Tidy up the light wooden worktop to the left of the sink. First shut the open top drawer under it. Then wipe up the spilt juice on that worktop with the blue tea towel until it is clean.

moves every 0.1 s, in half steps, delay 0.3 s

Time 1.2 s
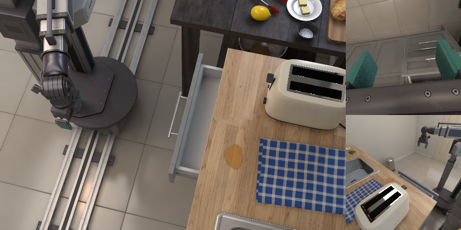C568 R410834387500600500522500598094e407786412

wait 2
R506500499499506498500
R514500502500514496500
R523500502498522492500
R533500504499530489500
R540498505500538487500
R547498507500546482500
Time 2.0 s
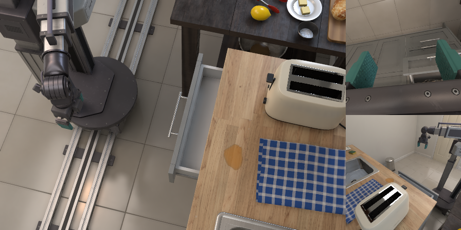C568 R412834387502600500529500596094e408786413

R557496509503552479500
R563494512507558477500
R569492514510566473500
R572488517515570471500
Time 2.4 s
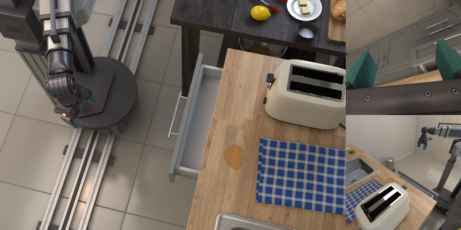C568 R422834389513599497556495582094e412786415

R576486520520574468500
R577484523527574468500
R578480525533576467500
R577476528539576466500
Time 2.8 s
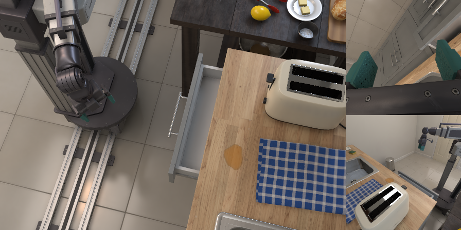C568 R437832392530595495586475544094e417786419

R575474529544574466500
R572472530548572466500
R568472532551568467500
R564472532554562468500
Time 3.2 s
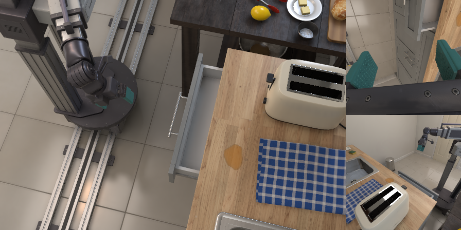C568 R454828397549587496585451482094e423785424

R558470530553556471500
R551470529553550475500
R544472528552546478500
R538476524548538480500
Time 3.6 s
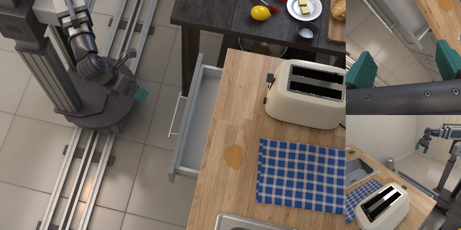C568 R468822404567575498551453428094e427786429

R533478522542532482500
R526480519537526485500
R520484515530518488500
R515490508521512492500
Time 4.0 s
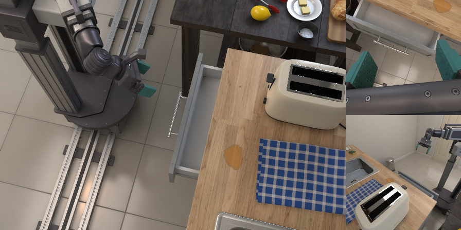C568 R478817410577564501517480404094e430785432

R509494505511508495500
R504496503505504497500
hold
hold
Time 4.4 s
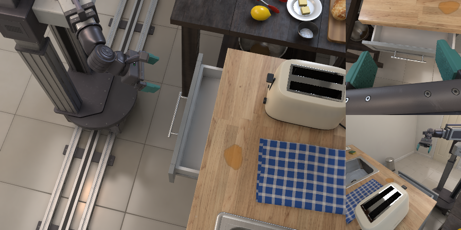C568 R482814412581558502504499400094e431785434

hold
R500504500
R500510500
R500516500e500516500
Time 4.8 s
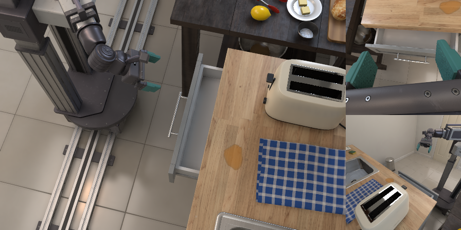C568 R482813413582557502502500400094e431785434

R500522500e498522501
R500530500e500530500
R500538500e500538500
R500544500e500542500
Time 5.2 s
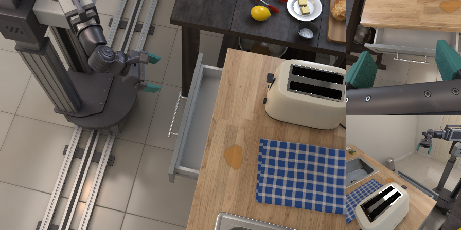C568 R482816413582557502502500400094e431789434

R500550500e500544500
R500556500e503544501
R500556500e503544501
R500554500e500544500
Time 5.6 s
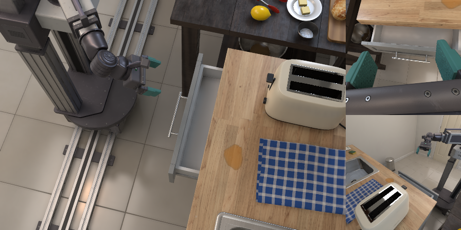C568 R482825413582558502502500400094e431798434

R500550500e500544500
R500552500e500544500
R500552500e500544500
R500550500e500544500
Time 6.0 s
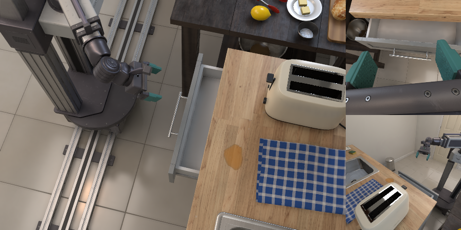C568 R482835413581559502503500400094e431808434

R500550500e500544500
R500550500e500544500
R500550500e500544500
R498552501e500544500
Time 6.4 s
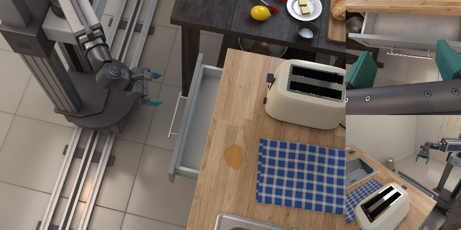C568 R482845413581559502502500400094e431818434

R500552500e500544500
R500552500e500544500
R499552498e500544500
R500552500e500544500
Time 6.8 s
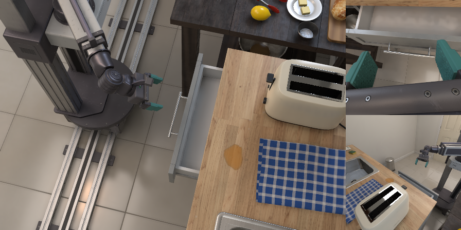C568 R482855413581559502502500400094e431828434

R500552500e500544500
R500552500e500544500
R500552500e500544500
R500550500e500544500
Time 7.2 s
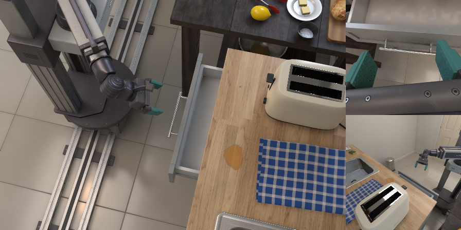C568 R482865413581559502502500400094e431838434

R500548500e500544500
R500550500e500544500
R500552500e500544500
R500552500e500544500
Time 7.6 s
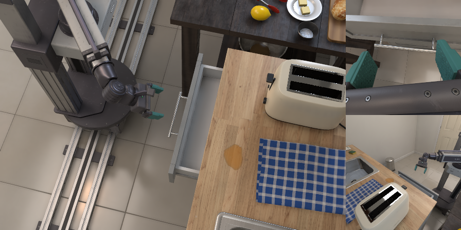C568 R482875413581559502502500400094e431848434

R500552500e500544500
R500552500e500544500
R500550500e500544500
R500550500e500544500
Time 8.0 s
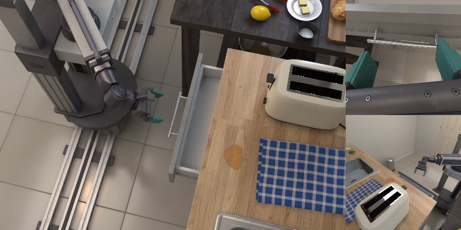C568 R482885413581559502502500400094e431858434

R500548500e498544501
R500544500e498544501
R500536500e496540502
R500526500e498528501
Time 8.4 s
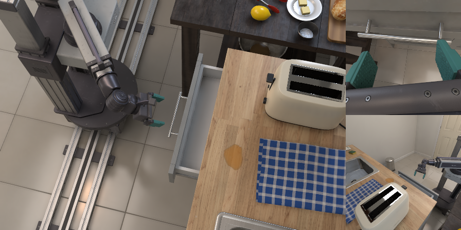C568 R482895413581559502502500400094e431868434

R500516500e498516501
R500508500e500508500
hold
hold
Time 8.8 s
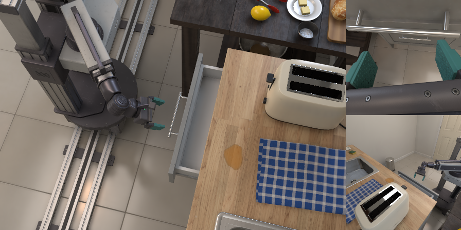C568 R482902413582557502502500400094e431874434

R505500497500506500500
R514500493500514500500
R524500491500520500500
R518500492500514500500
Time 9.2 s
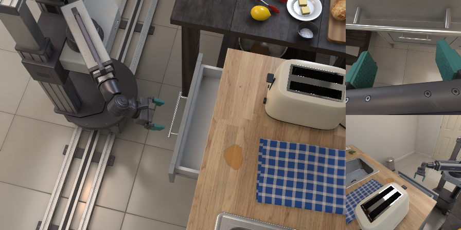C568 R482903412582557502502500400094e431875434

R507500497500506500500
hold
hold
hold
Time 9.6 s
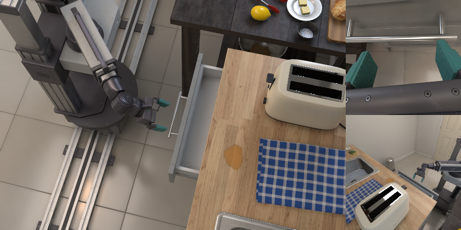C568 R486903411582558493491500400094e434875436

R508500498500502500500
R518500496
R523500493498504501500
R525498493
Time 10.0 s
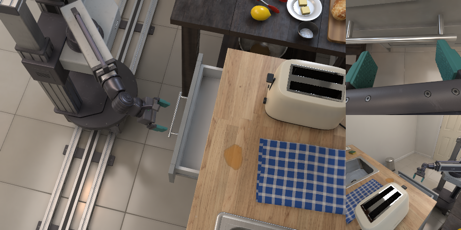C568 R486903411581558493491500400094e435875436

R530498493499504498500
R534500493499506498500
R551500487500508500500
R569500483500508500500
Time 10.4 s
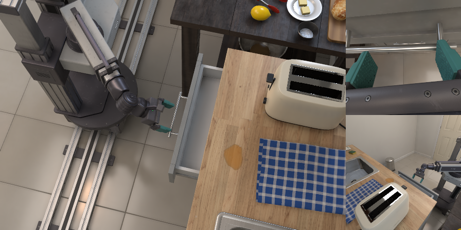C568 R491902409581558490488500401094e439874436

R584500481500506500500
R589500478501504497500
R591500477501502497500
R587500479
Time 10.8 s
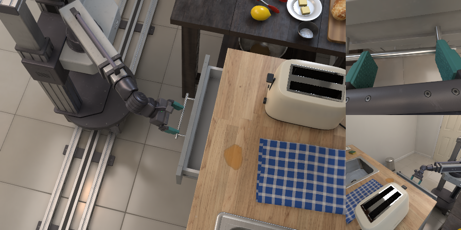C568 R503902407580558484481499402094e451874434

R574500483
R556500487
R538500491
R526500494
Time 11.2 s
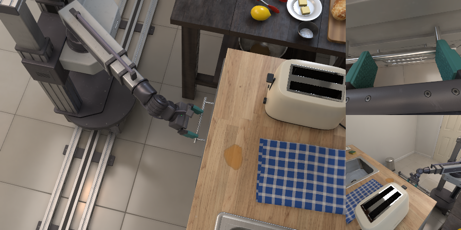C568 R521902402580557483479499402094e467875429

R512500497
R504500498500500500500
R492498502
R478494504500502496500
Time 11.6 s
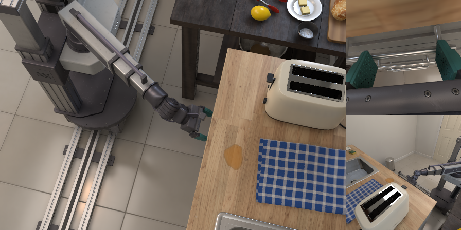C568 R528902401580557483479500402094e472875427

R463484506498506490500
R456478510495510485500
R466478507497510484500
R479484503499508487500
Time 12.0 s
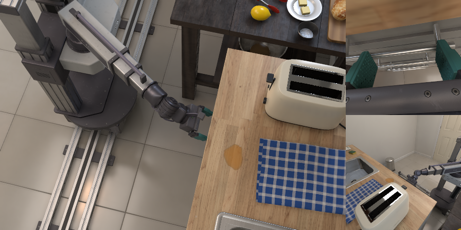C568 R525901401581555481477500403094e467874429

R491492500
hold
hold
R500500500
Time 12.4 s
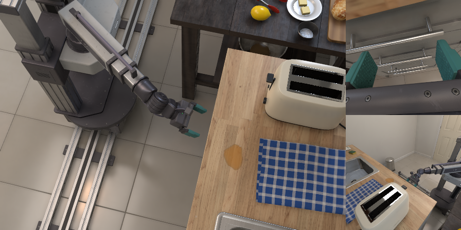C568 R519898402585547475471500404094e461875433

hold
R500492500e500492500
R500480500e500478500
R500466500e500466500
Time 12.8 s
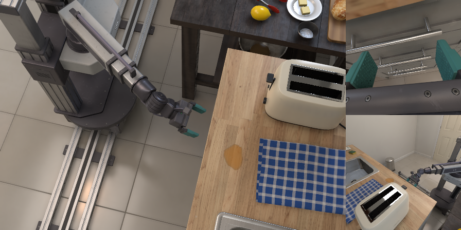C568 R519897402585547474471500404094e461875433

R500454500e498460501
R500444500e496456502
R500442500e496456502
R500448500e498456501
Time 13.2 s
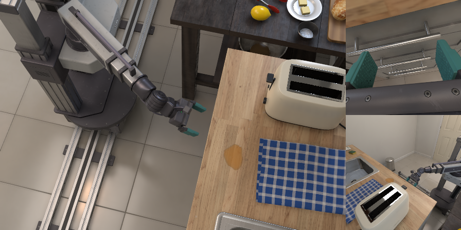C568 R519892402585547475471500404094e461868433

R500450500e500456500
R500450500e500456500
R500450500e500456500
R500450500e500456500
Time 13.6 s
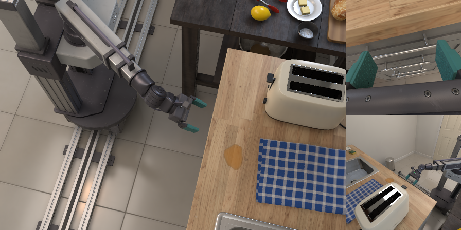C568 R519881402585545474471500404094e460858433

R500448500e498456501
R500452500e500456500
R500460500e502456499
R500472500e502468499
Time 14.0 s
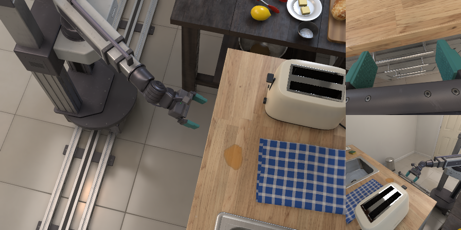C568 R519871402585545474471500404094e460848433

hold
hold
R502502499
R512500492
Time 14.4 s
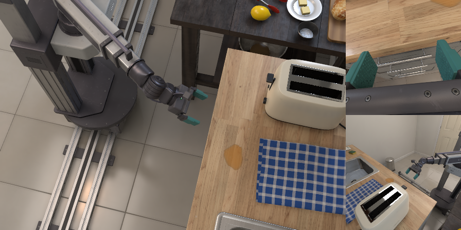C568 R519864402585547475471500404094e461841433

R526500481
R547500464
R567500451
R577500444
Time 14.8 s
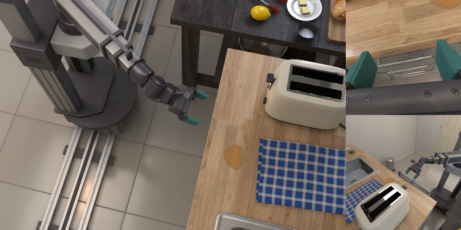C568 R520864401585547475471500404094e463841431

R578500441
R580500440
R580500440
R580500440
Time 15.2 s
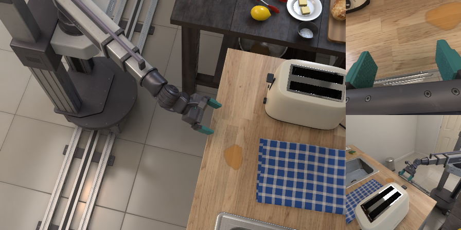C568 R535864390585547475471500404094e479841419

R580500440
R580500440
R580500440
R580500440
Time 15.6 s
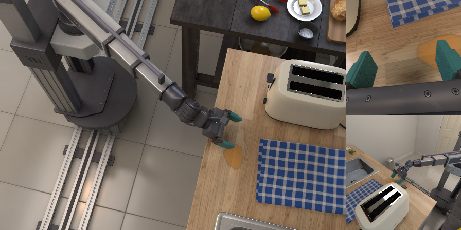C568 R553864377584547475471500404094e496841405

R580500440498500501500
R580502440499500503500
R578504439
R576506440502500504500
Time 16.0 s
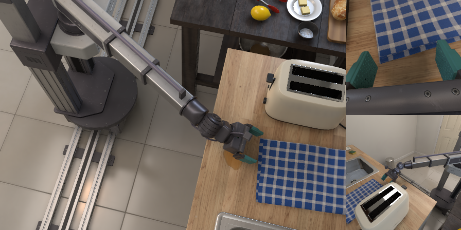C568 R570865364584547475471500404094e513841392

R569508445503500505500
R554508459
R535504475501502502500
R515500489
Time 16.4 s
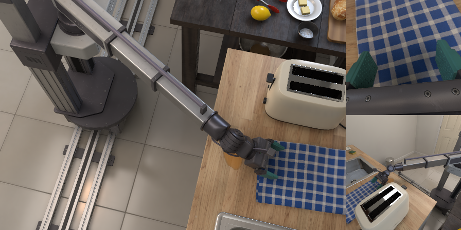C568 R587866351583550475472500404094e530841378

R505500496
hold
hold
R500504500500500504500
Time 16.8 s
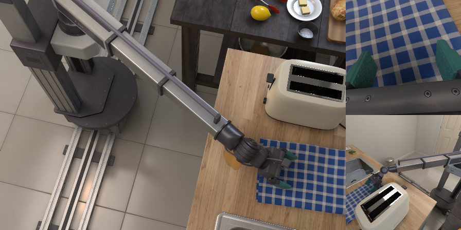C568 R594867346582551475471500404094e535842375

R500510500502500508500
R503516501503500512500
R503518501504500514500
R502516499504500514500
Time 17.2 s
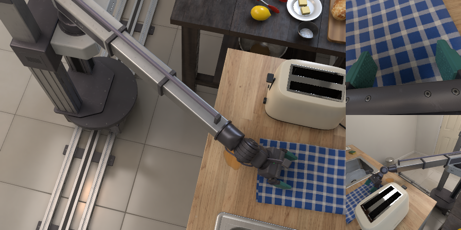C568 R594867346581553475471500404094e536842374

R502512499502500510500
hold
R500504500
hold
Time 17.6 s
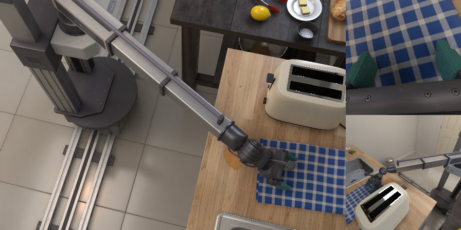C568 R594871346576560477471500404094e539841374

R500502500501500502490
R502502499501500502490
R502502499500500500490
hold
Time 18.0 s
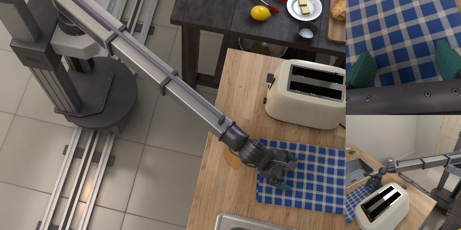C568 R594871346576561477471500404094e539841374

R499504498500500500490
R499502498500500500490
R502502499500500500490
R502502499498500501490
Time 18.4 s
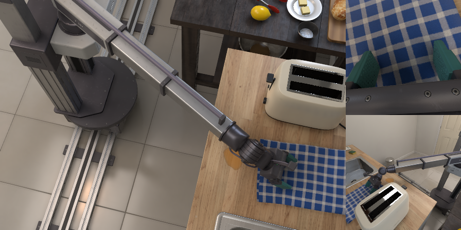C568 R594871346575561477471500404084e539841373

R502502499498498501490
R501502497501498502490
R501504497501500502490
hold
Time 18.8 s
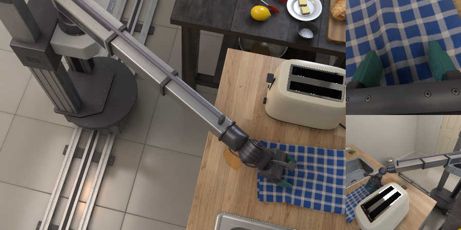C568 R594871346576561477471499404074e539841374

R502502499500500500490
R502502499500500500490
R501502497498500501490
R502502499499500503490
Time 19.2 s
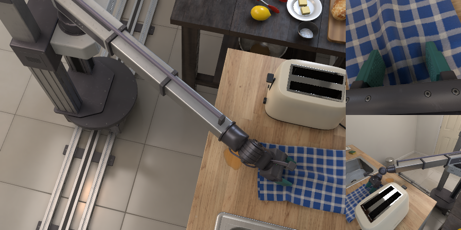C568 R594871346576561477471500404063e539841373

R502502499501500502490
R501502497500500500490
R501502497500500500490
R502504499500500500490
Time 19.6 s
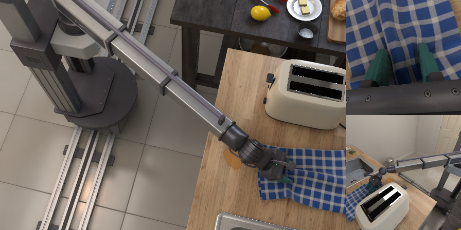C568 R594871346575561477471500404042e539841374

R502502499500500500490
R501502497500500500490
R501502497500500500490
R501502497501500502491
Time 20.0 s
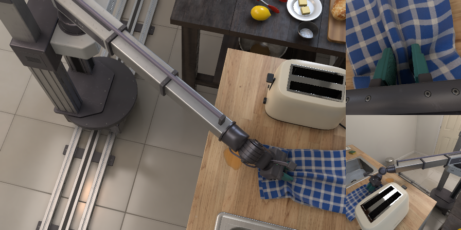C568 R594871346576561477471500404023e539842374

R502502499501500502492
R502502499500500500492
R501504497500500500493
hold
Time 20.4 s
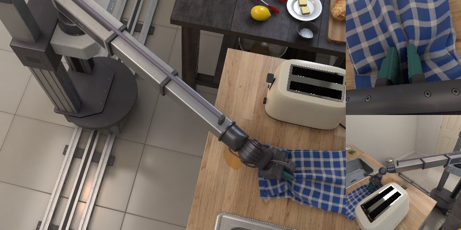C568 R594871346576561477471500404015e539841373

hold
hold
hold
hold
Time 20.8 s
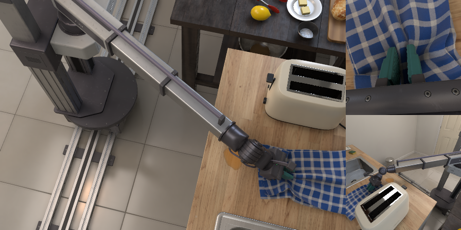C568 R594871346576561477471500404015e539842373

hold
R490500507499500498500
R475496516498500496500
R460492528497500495500
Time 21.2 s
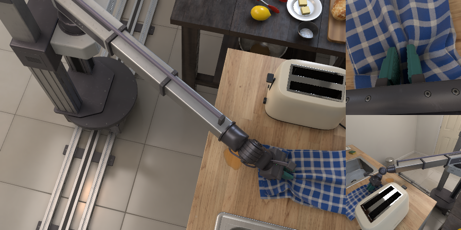C568 R594871346576561477471500404015e539842373

R450488535497500493500
R449490533
R455496530
R458500528
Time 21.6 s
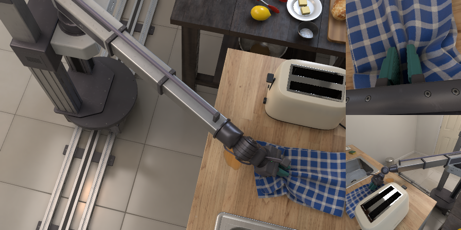C568 R588870350578558476471499404015e530842380

R460502528501500502500
R460502528
R460504528502500504500
R457504527
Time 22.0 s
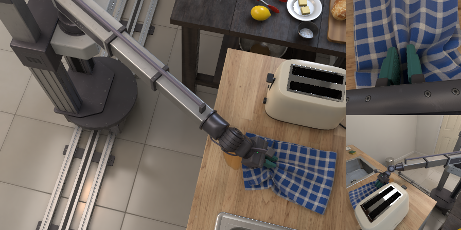C568 R578869357579557476471499404015e520842386

R459504526502500504500
R457504527
R455504526502500504500
R448504526
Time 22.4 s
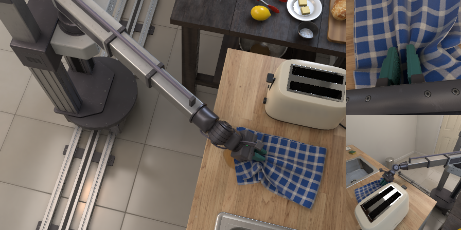C568 R569870363578558476471500404014e512842392

R441502525
R431502522501500502500
R423502514
R422502495
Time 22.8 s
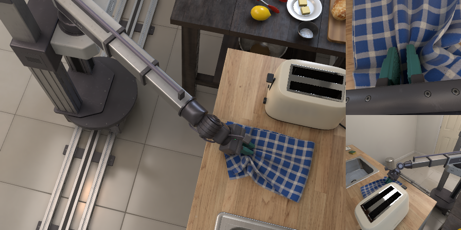C568 R558871369577559477471500404014e501842398

R430500473
R452502445
R478502429
R513502430
